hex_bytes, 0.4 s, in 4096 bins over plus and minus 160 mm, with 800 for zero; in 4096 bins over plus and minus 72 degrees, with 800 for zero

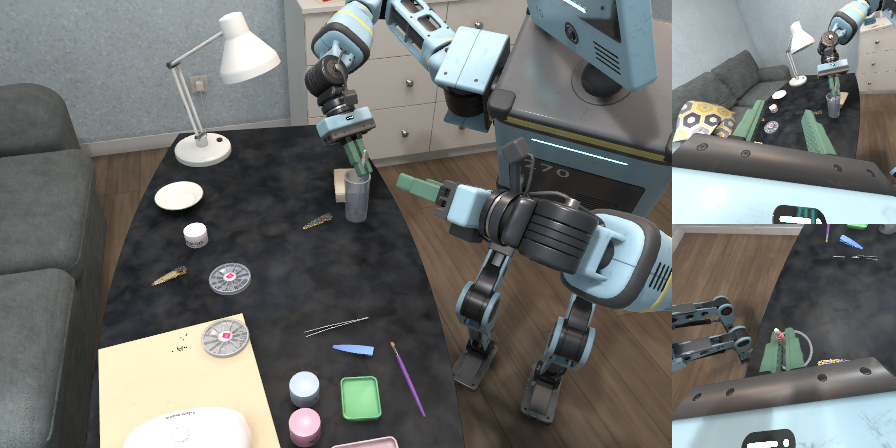R 59 645 955, 38 71 -60, -82 -5 -58, 6. L 119 454 632, -66 17 73, 69 51 51, 53. Camera 776, 0 64 77, 100 0 0

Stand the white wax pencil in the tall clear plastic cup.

800800800800800800C7280080080080080080083F
